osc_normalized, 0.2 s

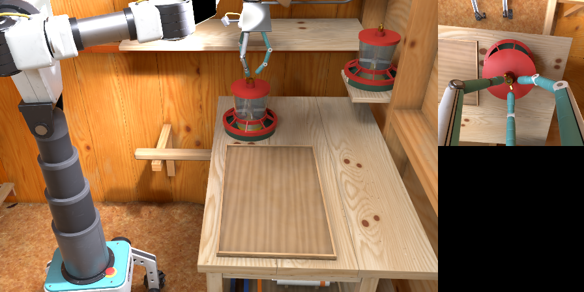R 631 172 218, 0 0 -100, 54 84 0, 29, tips 0 -21 199, 18 11 200, -18 10 200. Base. Camera 449 -1154 840, 4 82 -57, 100 -7 -2

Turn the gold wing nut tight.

[-0.015, 0.001, 0.000, 0.008, -0.003, 0.662, 0.67, 0.000, 0.000, 0.000, 0.000, 0.000, 0.000, 0.000, 0.000, 0.000, 0.000, 0.000, 0.000]
